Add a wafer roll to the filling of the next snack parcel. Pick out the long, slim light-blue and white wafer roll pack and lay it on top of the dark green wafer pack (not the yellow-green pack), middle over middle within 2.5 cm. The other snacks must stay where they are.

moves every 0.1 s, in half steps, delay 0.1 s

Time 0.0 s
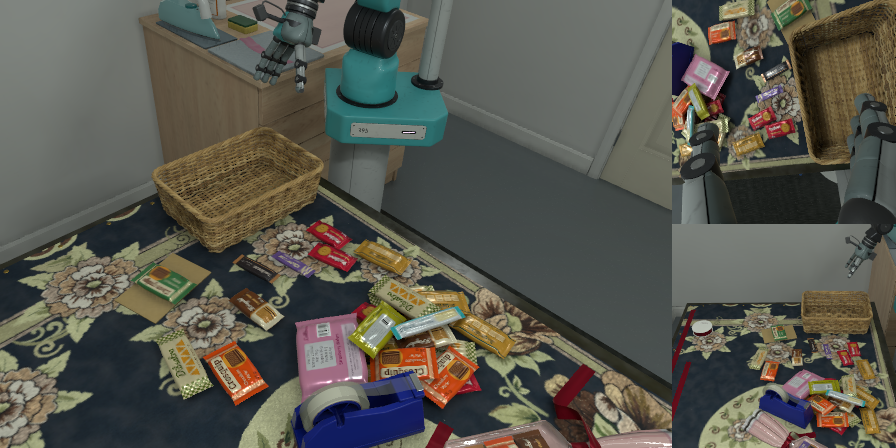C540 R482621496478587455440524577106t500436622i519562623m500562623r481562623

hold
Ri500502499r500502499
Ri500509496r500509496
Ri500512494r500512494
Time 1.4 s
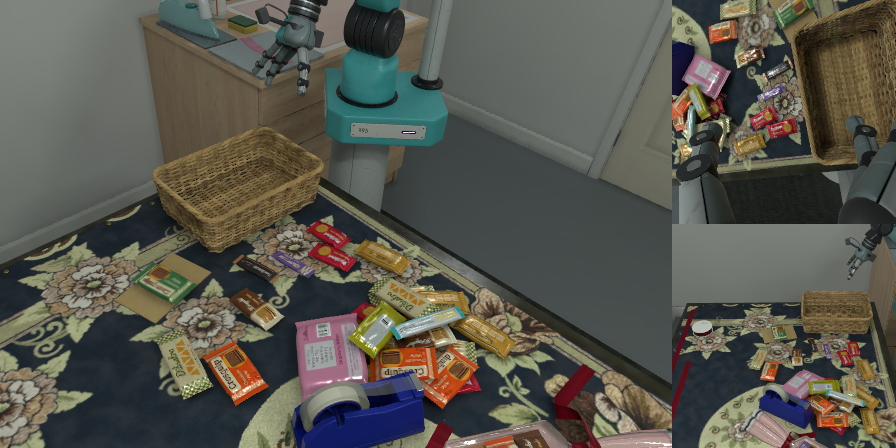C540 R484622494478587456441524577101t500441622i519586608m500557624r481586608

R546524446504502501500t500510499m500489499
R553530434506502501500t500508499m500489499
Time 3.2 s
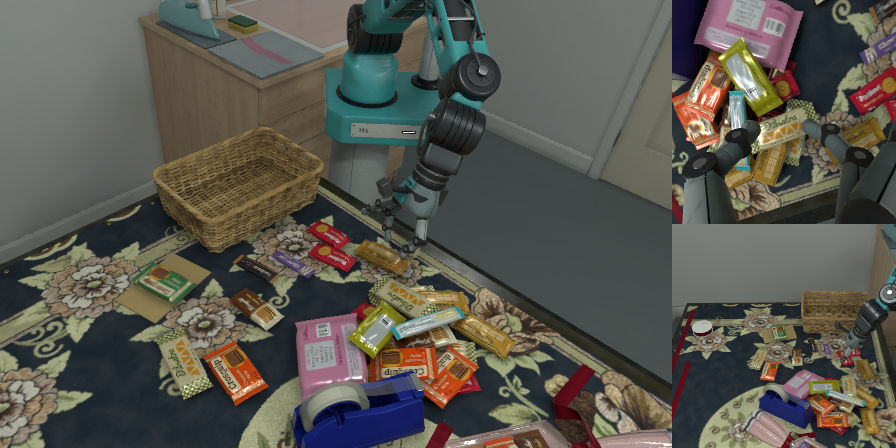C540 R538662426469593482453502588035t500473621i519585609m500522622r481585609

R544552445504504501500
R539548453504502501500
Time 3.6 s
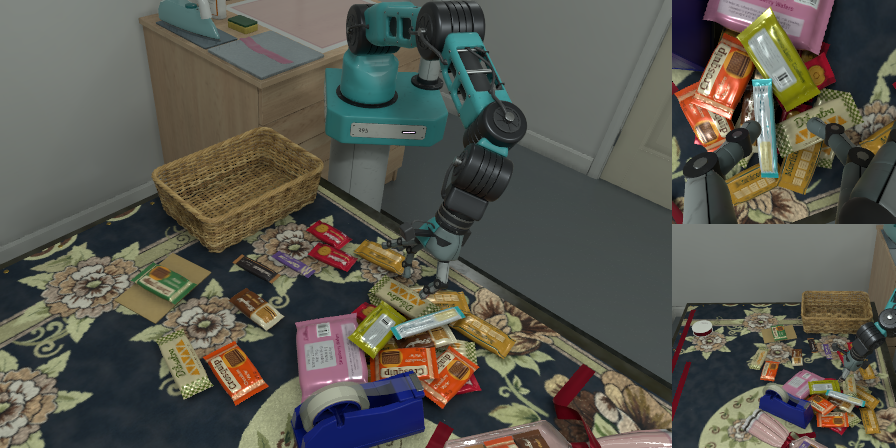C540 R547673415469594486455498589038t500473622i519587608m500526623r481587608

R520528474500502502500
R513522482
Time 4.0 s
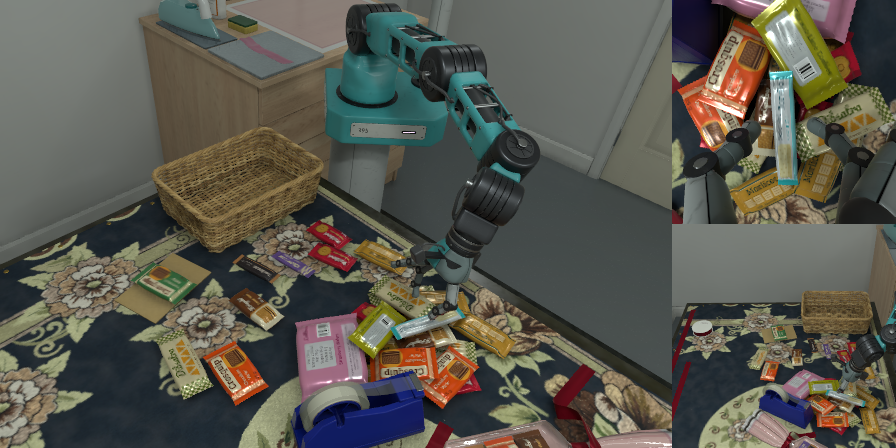C540 R551679410468594486456498590038t500473622i519587608m500526623r481587608

hold
R500502498
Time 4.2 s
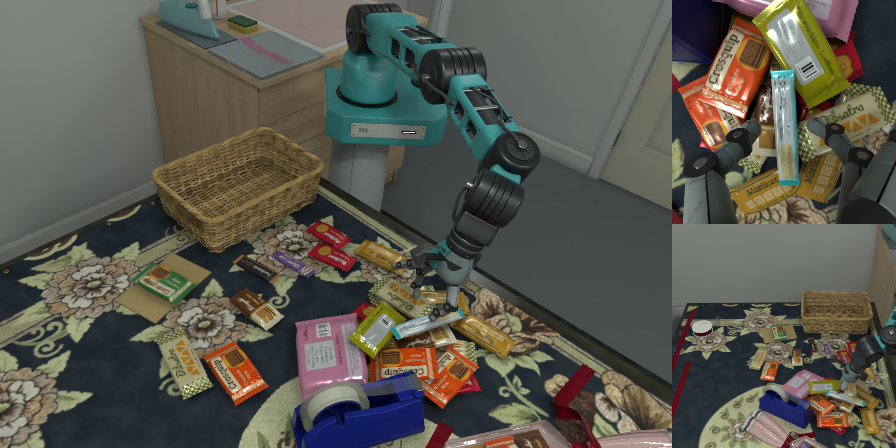C540 R551679410468594486455498590038t500473622i519587608m500526623r481587608

R500512500
R498524500
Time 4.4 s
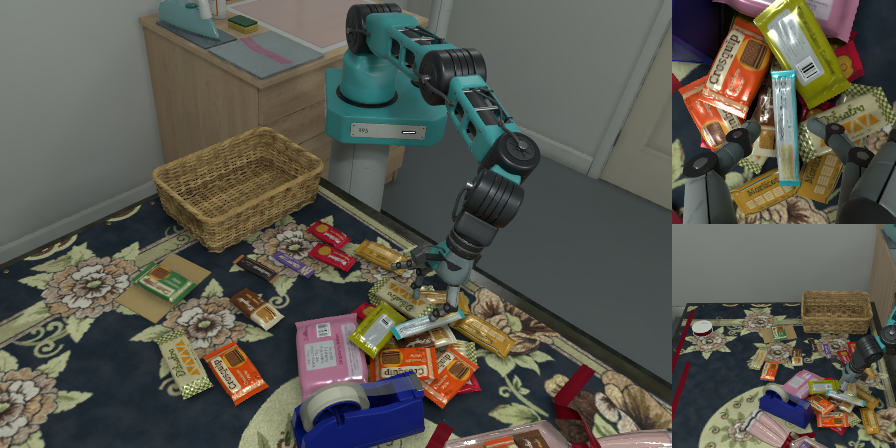C540 R551679410468594486455498589038t500473622i519587608m500526623r481587608

R496536499
R498546500
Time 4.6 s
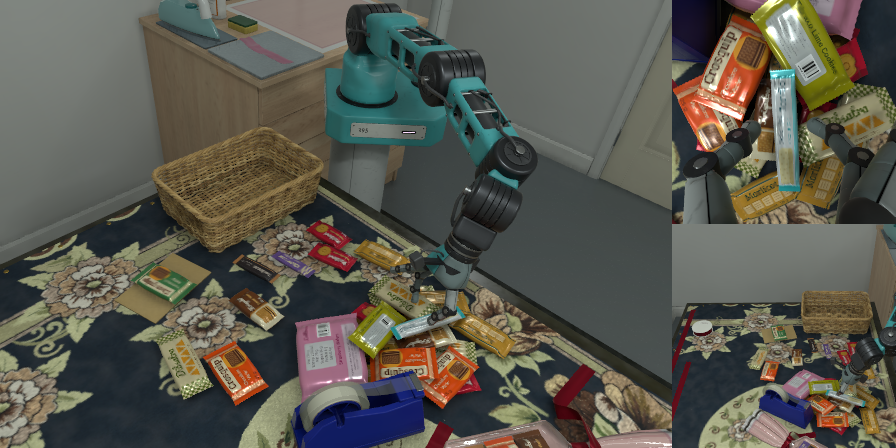C540 R551682410468594486455498589038t500473622i519587608m500526623r481587608

R500544500
R500536500
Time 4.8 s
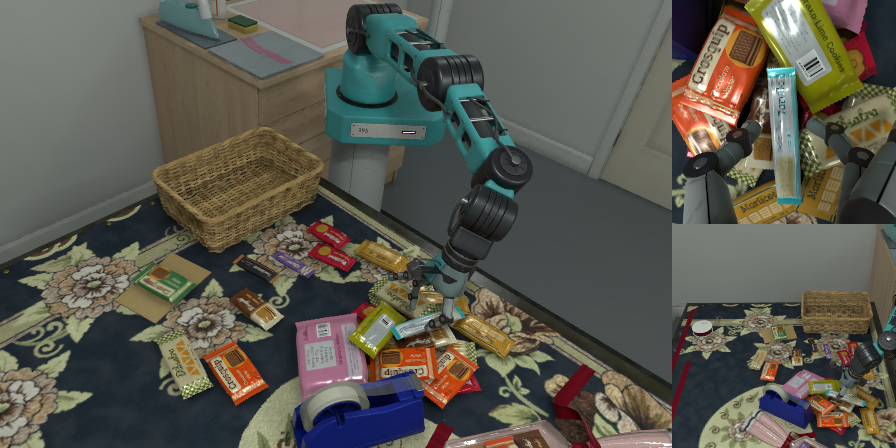C540 R551688410468594486455498589038t500473622i519587608m500526623r481587608

R498526500
R498516500
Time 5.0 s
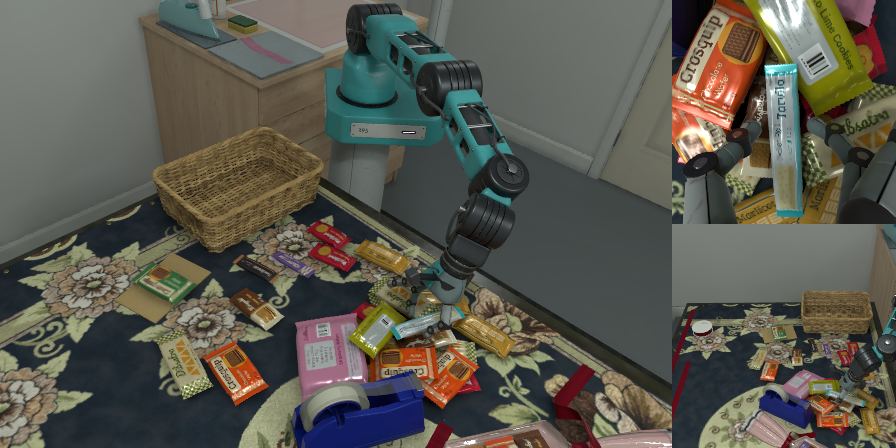C540 R551691410468594486455498590038t500473622i519587608m500526623r481587608

R500510500
hold
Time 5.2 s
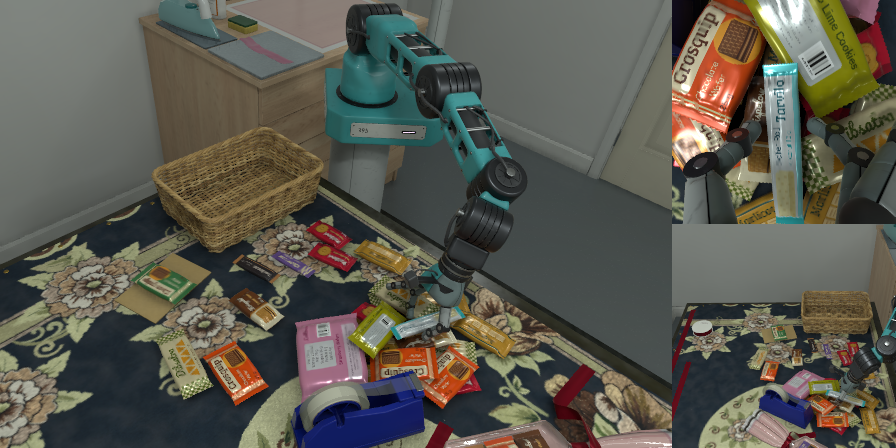C540 R551693410468594486455498590038t500473622i519587608m500526623r481587608

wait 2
Rt500503500m500496500
Rt500507500m500493500
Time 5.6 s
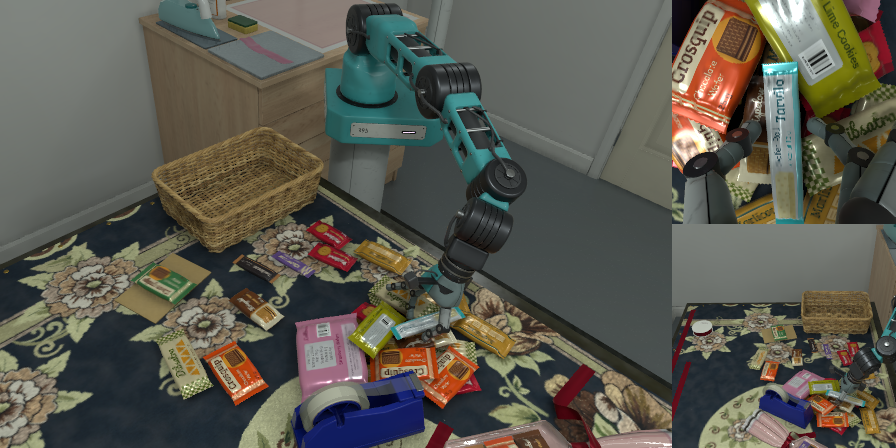C540 R551693410468594486455498589038t500473622i519587608m500526623r481587608

Rt500510500m500495500
Rt500505500m500495500
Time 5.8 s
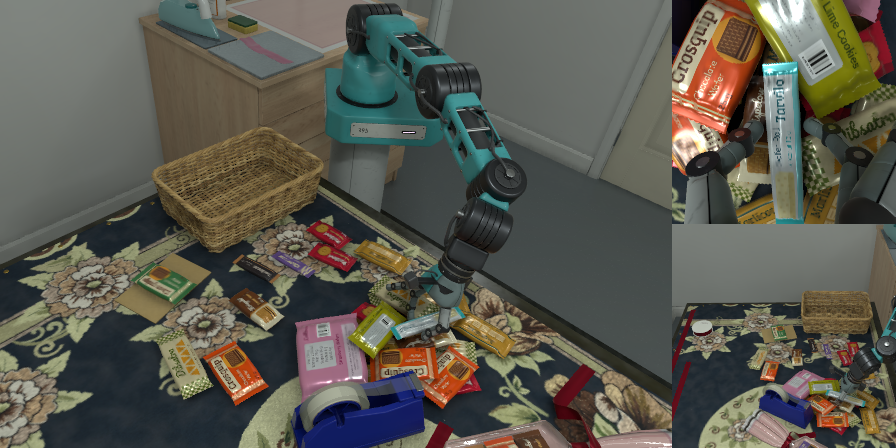C540 R551693410468594486455498589031t500476622i519587608m500522623r481587608

Rt500505500m500495500
Rt500501500i500499501m500495499r500499501
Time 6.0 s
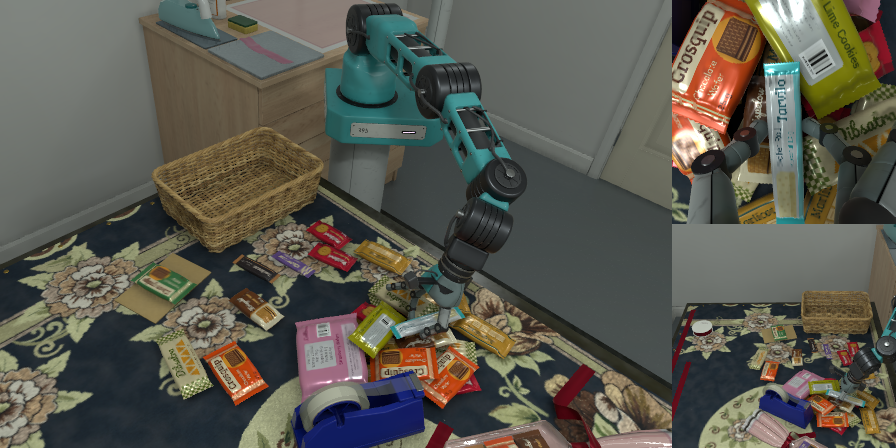C540 R551693410468594486455498589026t500480622i519587608m500521623r481587608

Rt500505498i500495504m500490497r500495504
Rt500506498m500490496
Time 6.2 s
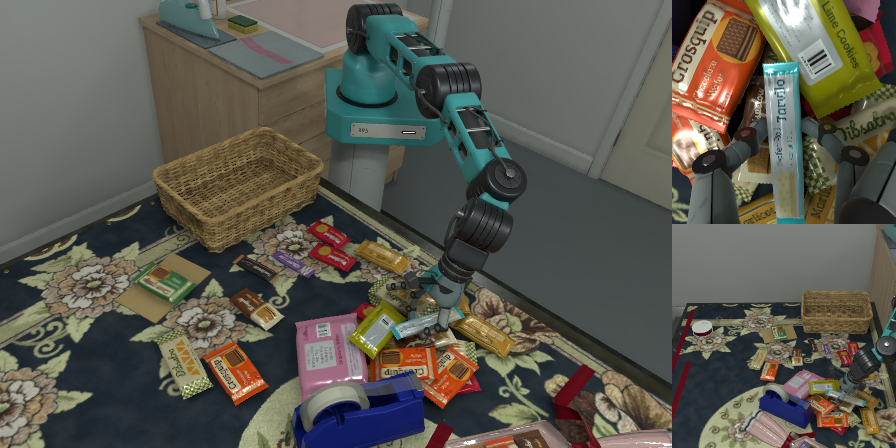C540 R551693410468594486455498589025t500480622i519586608m500520624r481586608

R500494500t500508498i500495504m500489497r500495504
R498484500i500495504r500495504
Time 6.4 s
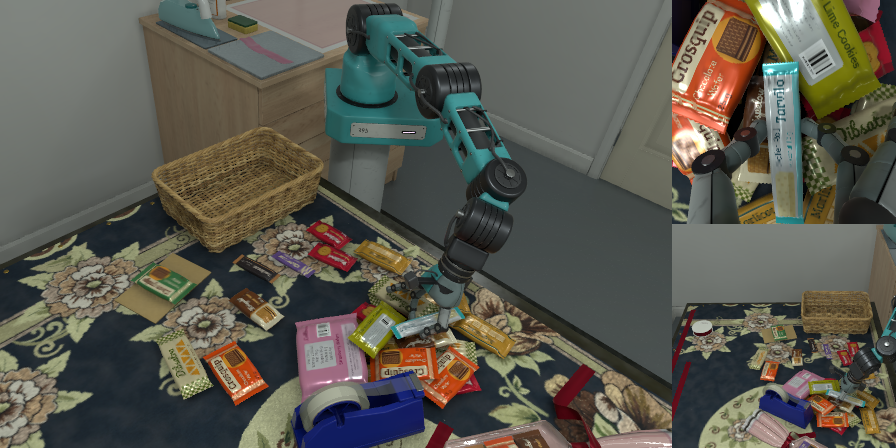C540 R551693410468594486455498589024t500480622i519583611m500519623r481583611

R494470501i500495504r500495504
R486458502i500495504r500495504
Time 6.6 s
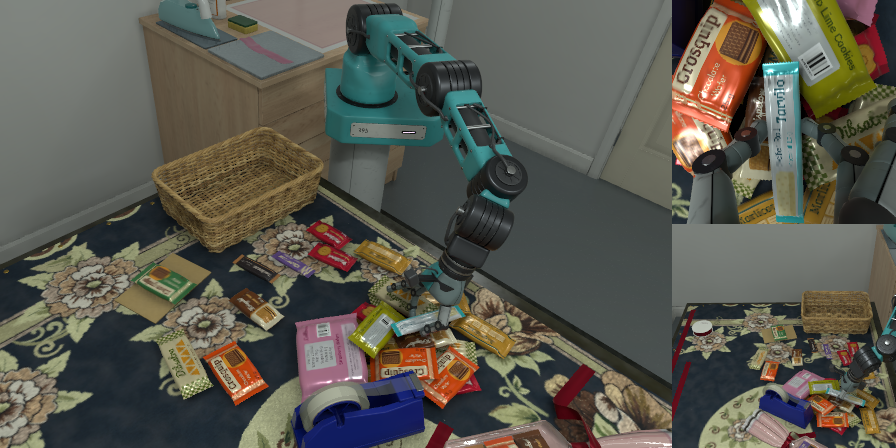C540 R551691410468594486455498589024t500481622i519580613m500519623r481580613

R471450504i500494504r500494504
R455446506502498500500
